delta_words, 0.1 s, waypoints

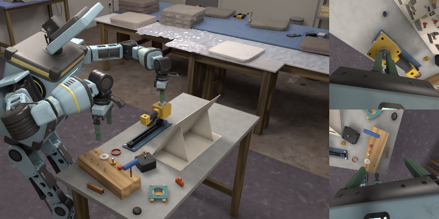R -224 727 1152, 0 100 0, -19 0 -98, 110. L 3 869 1694, 1 100 0, -15 0 -99, 13. Base. Camera 1042, 1 48 88, 100 -2 0

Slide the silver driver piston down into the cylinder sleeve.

R right 0 tipaway 0 L left 1 down 1 tipaway 0 open 10 B500500500
